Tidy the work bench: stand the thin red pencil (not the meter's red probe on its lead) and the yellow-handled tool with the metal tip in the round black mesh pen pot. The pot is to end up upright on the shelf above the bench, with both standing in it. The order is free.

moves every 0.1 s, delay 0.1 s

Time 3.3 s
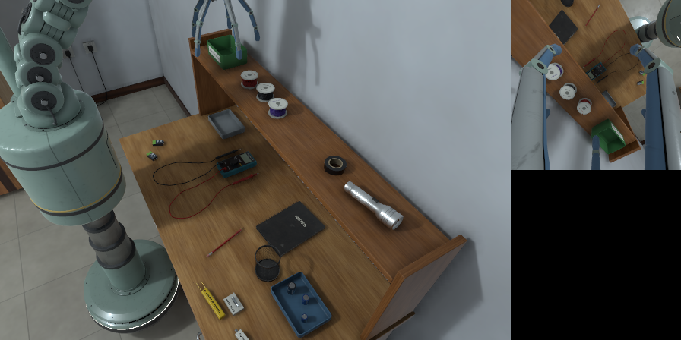C547 R474623500500600500452500588182t500400692i595469692m559581692r441581692l405469692e426547484

hold
R500502500
R500507500e500507500
R500515500e500516500
R500522500e500522500
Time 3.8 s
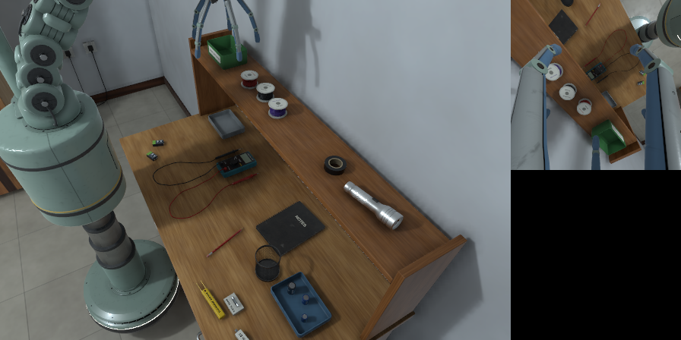C547 R474625500500600500452500588182t500400692i595469692m559581692r441581692l405469692e426548484

R500526500e500522499
R500525500e499521499
R500522500e499520500
R500518500e499519500
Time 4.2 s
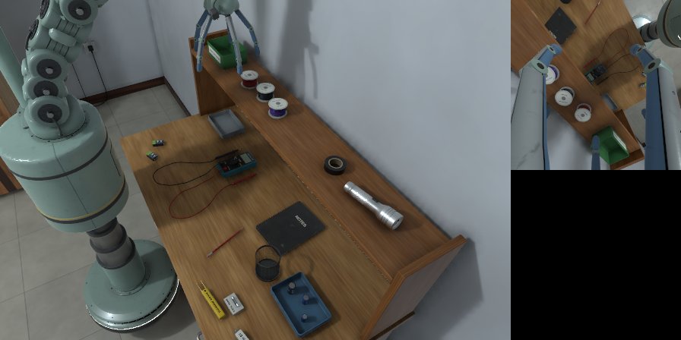C547 R474635500500600500452500588182t500400692i595469692m559581692r441581692l405469692e426557484

R500518500e500519500
R500519500e500520500
R500521500e500521500
R499521500e500521500
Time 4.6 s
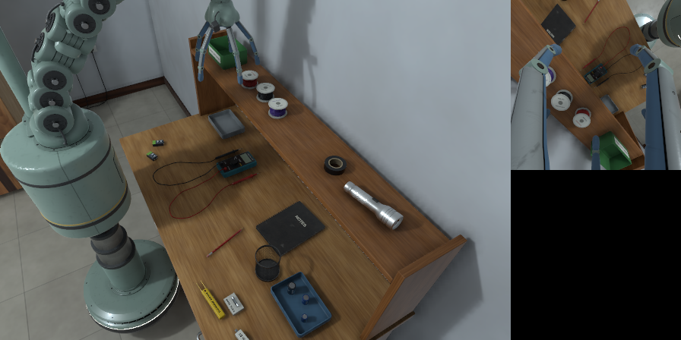C547 R474643500500600500452500588182t500400692i595469692m559581692r441581692l405469692e426566484

R500521499e500521500
R500519500e500520500
R500515501e500520501
Re500513501
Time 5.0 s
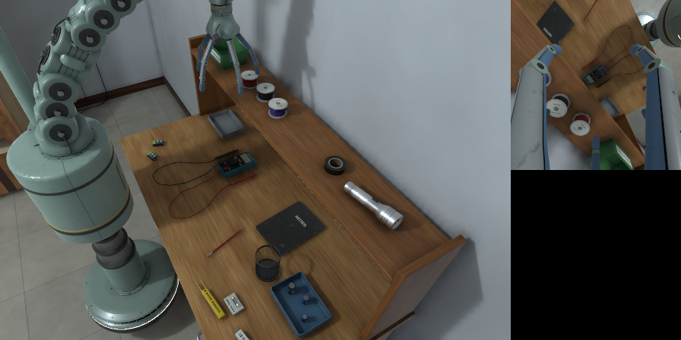C547 R474652500500600500452500588182t500400692i595469692m559581692r441581692l405469692e426575484

R500502500
hold
hold
hold
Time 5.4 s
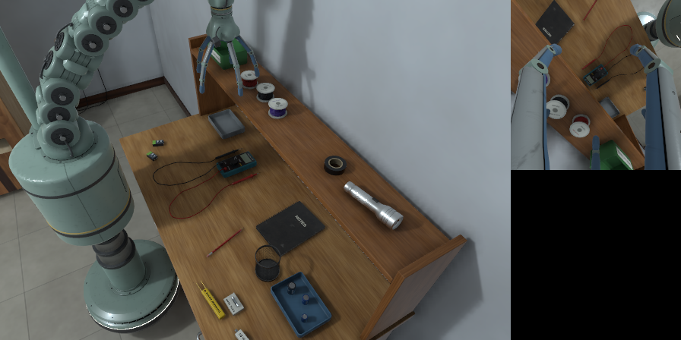C547 R474653500500600500452500588182t500400692i595469692m559581692r441581692l405469692e426578484

hold
Ri502499499l498499499
R500500500i511496496l489496496
Ri525492488l475492488
Ri530490484l470490484
Ri522493486l478493486
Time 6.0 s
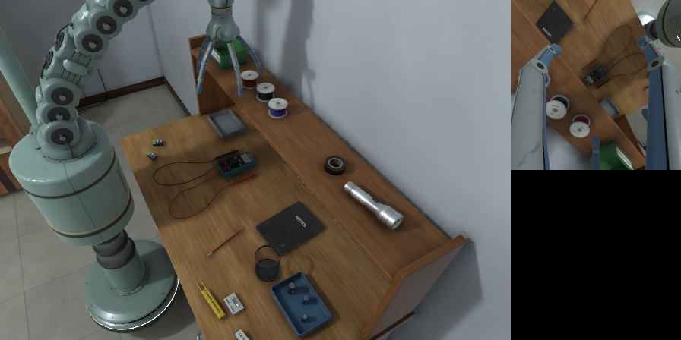C547 R474653500500600500452500588182t500400691i613463684m559581692r441581692l387463684e426578484

Ri518494486l482494486
Ri512496489l488496489
hold
Rl497499497
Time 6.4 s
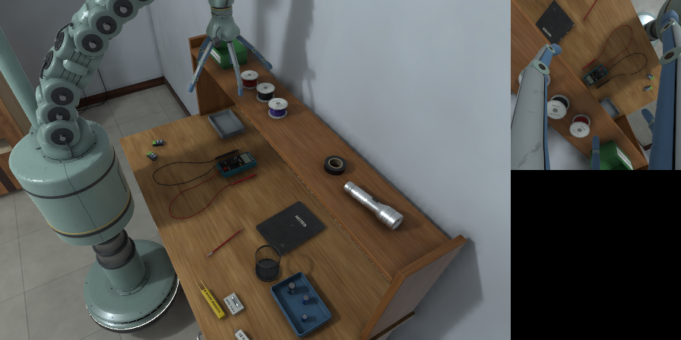C547 R474653500500600500452500588182t500400692i636456667m559581692r441581692l364456667e426578484

R498501497t500504500m498497500r502497500
R493502490t500510500m494492500r506492500
R486503481t500512500m493491500r507491500
R481505472t500510500m494491500r506491500
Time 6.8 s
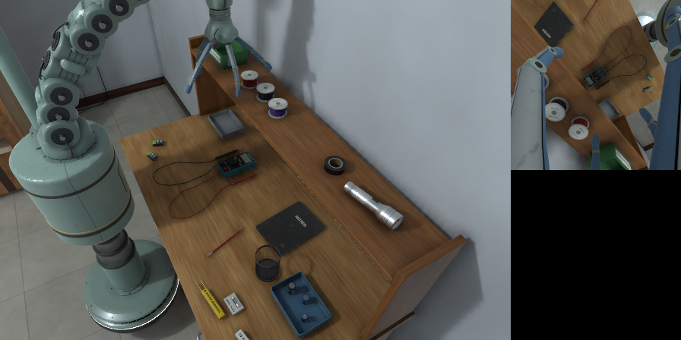C547 R472654497500600500452500588172t500408692i638455665m554575692r446575692l362455665e424576482

R478508467t500507500m494491500r506491500
R476511464t500505500m494491500r506491500
R477512462499500500500t500505500m494491500r506491500
R480515462t500506500m494491500r506491500
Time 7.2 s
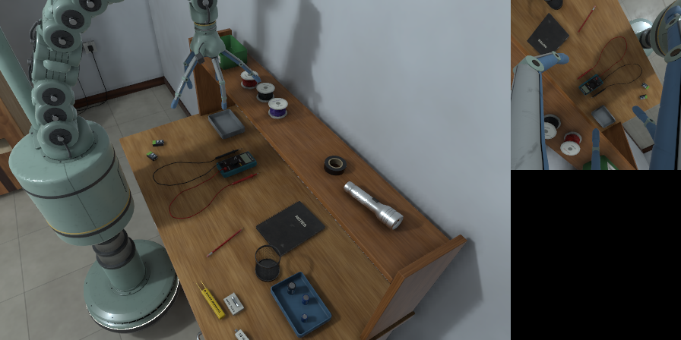C547 R463658483500600500452500588147t500418692i638455665m546563692r454563692l362455665e415570470

R482519463499499500500t500508500m494491500r507491500
R486522464t500508500m494491500r507491500
R489526465499500500500t500508500m493491500r507491500
R493530466t500508500m493491500r507491500
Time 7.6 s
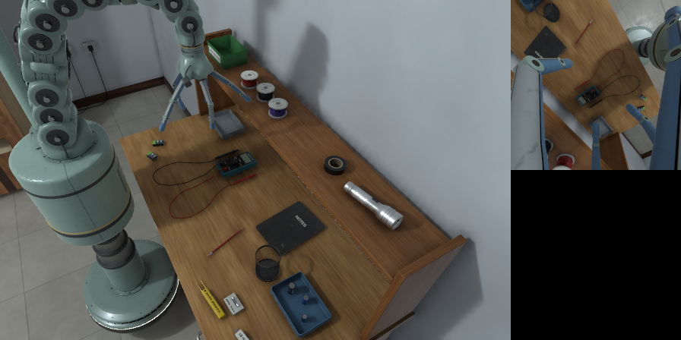C547 R456666467501600500451501587122t500427692i638455665m538552692r462552692l362455665e408569458

R499532469499500500500t500509500m493491500r507491500
R504535473499499499500t500509500m493491500r507491500
R508538476498499499500t500509500m493490500r507490500
R508539478t500509500m493490495r507490494
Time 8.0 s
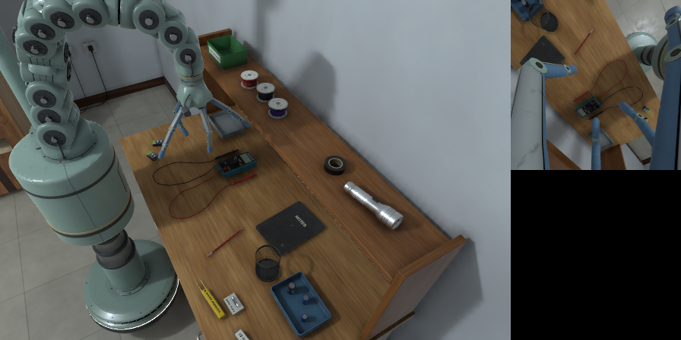C547 R456680454501600498450502587095t500439692i638455665m530541692r471540692l362455665e410575448

R510539479t500509499m493490486r507490485
R509539478499500499500t500511500m493491479r507491479
R507538477t500512499m493491480r506491481
R505539477t500512493m494492488r506491489
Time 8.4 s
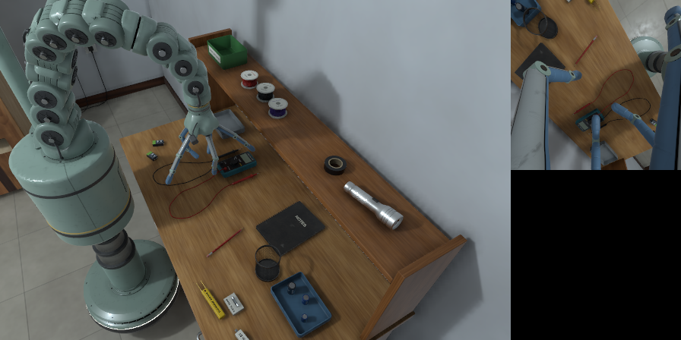C547 R460697445501600497450503587063t500452691i638455665m519526674r481526673l362455665e418584443

R504539476499499498500t500511484m494492495r506492495
R503538476t500511479
R501538475t500511482m497495499r503495499
R501537474499500499500t500509490m498497500r502497500
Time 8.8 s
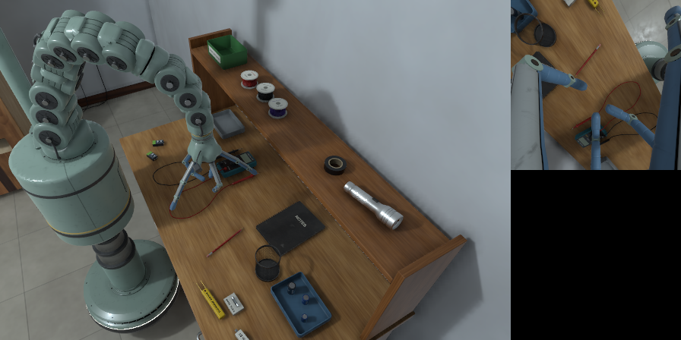C547 R461714435502600497449504586038t500468672i638455665m513517666r487517665l362455665e424595436

R499537474t500507496
R498538475499500499500t500505499
R498538475498500498500t500505500
R497540478t500505500
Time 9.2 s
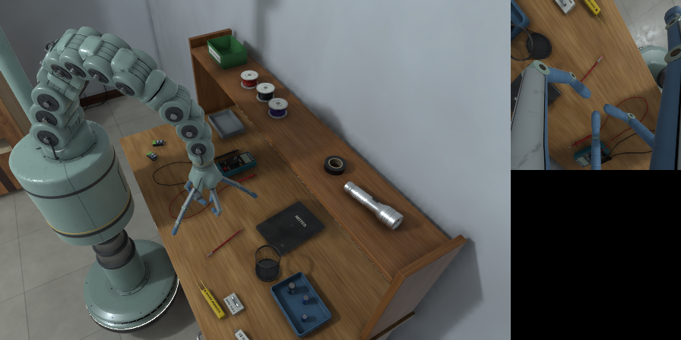C547 R461730424502600496449504586028t500477665i638455665m511515666r489515665l362455665e429606428

R499540481499499499500t500504499i498501502m499498499r501498499l501500502
R499542483499499499500t500501500i500500501m500499500r500499500l499500500
R499543486t500500501
R498544489
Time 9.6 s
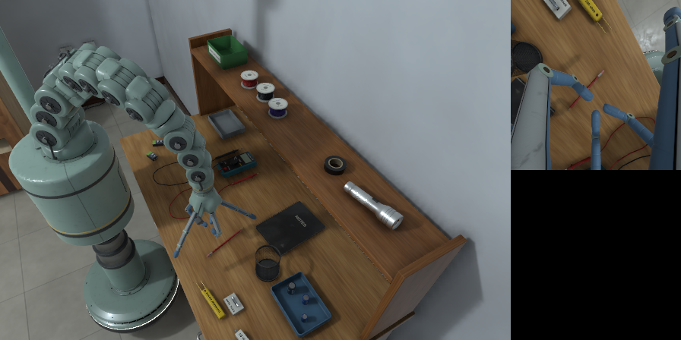C547 R460748416503600495449506586023t500482665i639455665m510514665r490514665l361455665e434620422

R500543492
R499542495
R499537497499500499500i501500499
R500529498
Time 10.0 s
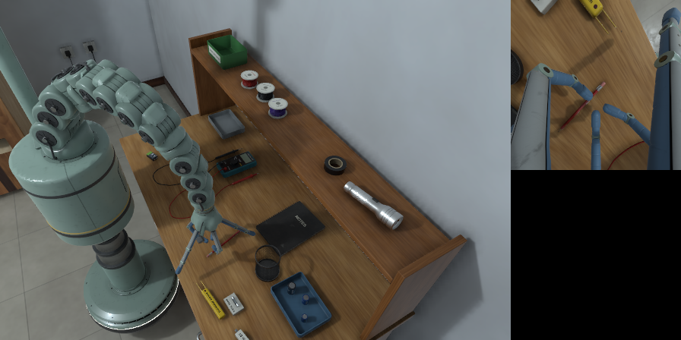C547 R460766413503600495449506586024t500481666i637455667m510514665r490514665l362455666e439636419

R502519499
R500509500i502499497
Ri503499497
R500500500i504499496
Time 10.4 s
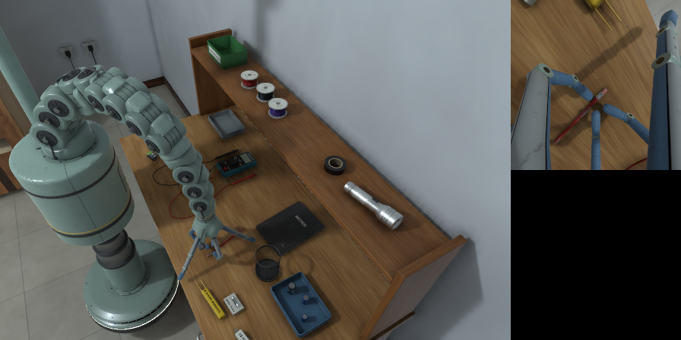C547 R460773412503600494449507586024t500481666i635456669m510514665r490514665l362455666e441644420

Ri503499497
Ri504499496
hold
R500500500t500501499i504499496m500499500l499500499
R500503501t500504498i500500499m498498499r502498499l502501502
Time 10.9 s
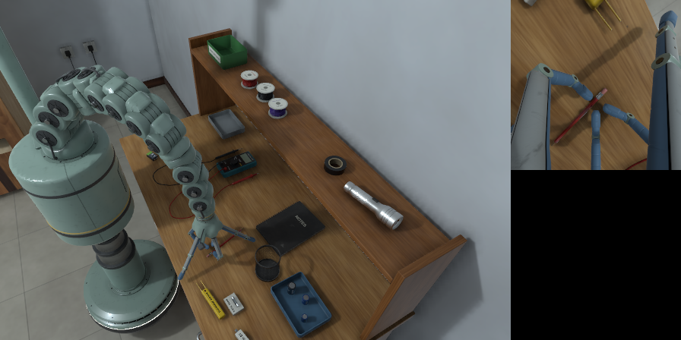C547 R460773412504600494449507586024t500481666i635456668m510514665r490514665l362455666e441644420

R500505501t500501499i503499497m500499500r500499500l499500499
R500506502t500503499i502499498m499498499r502498499l501500500
R500505501t500500501i505498495m500500501r500500501l497499497
R500505501i505498495l495498495
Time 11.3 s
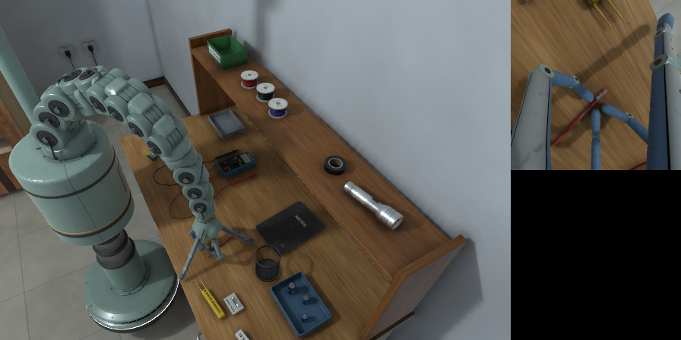C547 R460775413503600494449507586019t500484664i633457670m509513665r491513665l367457670e441646420

R501506500l497499497
R500506500i505498495l495498495
R499506500i505498495
R499506500l495498495
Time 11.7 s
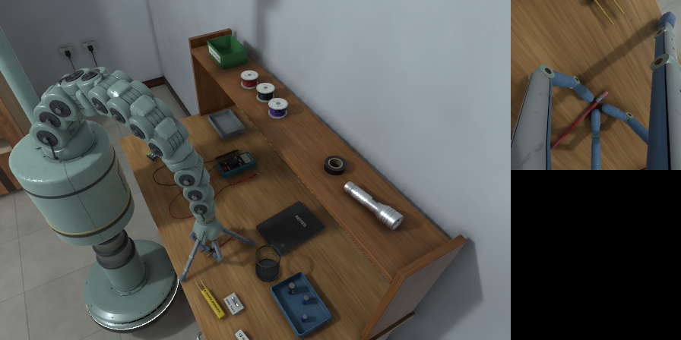C547 R460777413504600494449507586020t500484666i634456669m510513666r491513666l365456669e442648420

R500506500
R500500500i505498495l497499497
R500499500i503499498
Ri504499496
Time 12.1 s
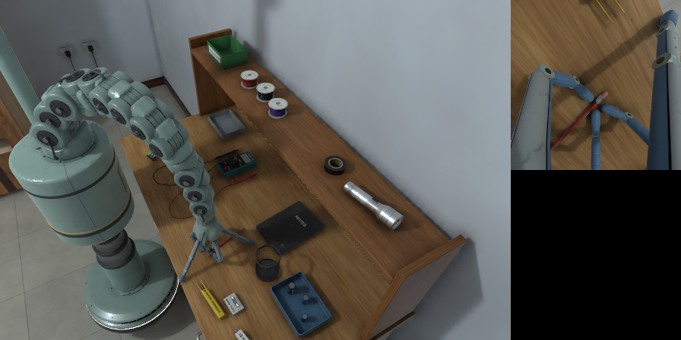C547 R460777413504600494449507586020t500484666i636456667m509513666r491513666l364456668e442649420

Ri502499498
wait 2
R500501500i499500501m500501500
Rt500503500m498498500r502498500l499500499
Rt500505500m497496500r503496500
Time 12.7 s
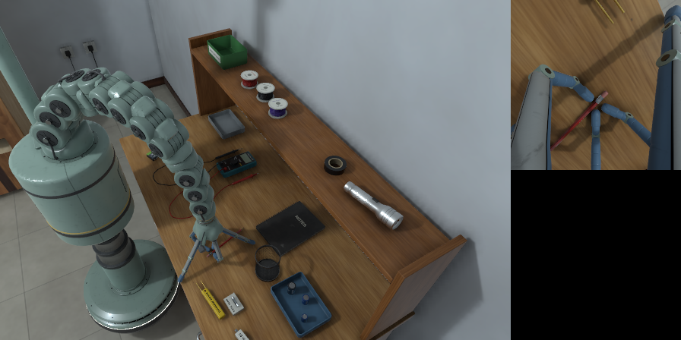C547 R460778413504600494449507586019t500484666i639455665m509513666r491513666l363455667e442649421

R500501500r503496500
Rt500504500m497496500r503496500
Rt500503500m497496500r503496500l497499497
R500501500t500499500m497496500r500499500
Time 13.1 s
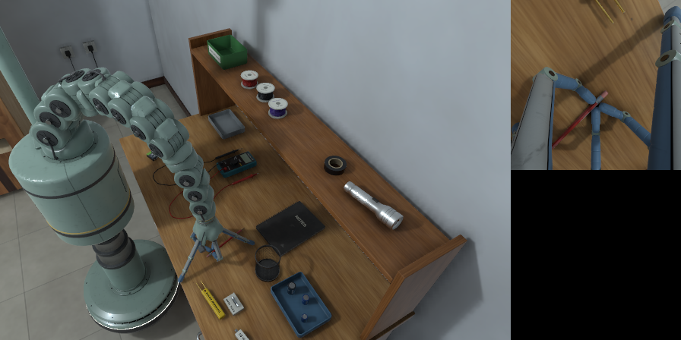C547 R460778413504600494449507586009t500489666i638455665m506508665r494509665l365456669e442649421

Rm497496500
Rm497496500r499501500
Rt500501499m500499500r500499500
Rt500504498i498501502m499499499r502498499l499500499
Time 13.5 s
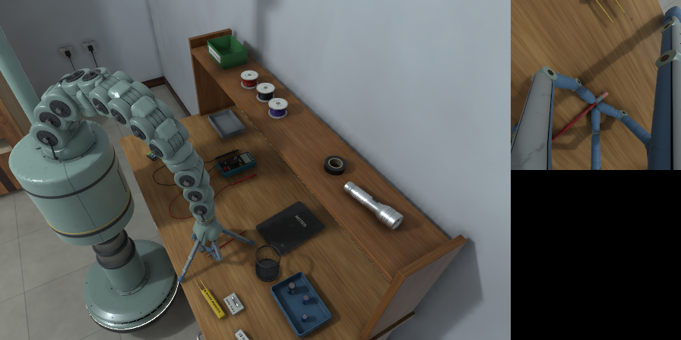C547 R460778413504600494449507586007t500488666i638455665m504505665r494508665l365456668e442649421

Ri494502505l503501502
Ri492502507r502497499l505501504
Ri493502506l504501504
Ri491503507m498498499l503501503
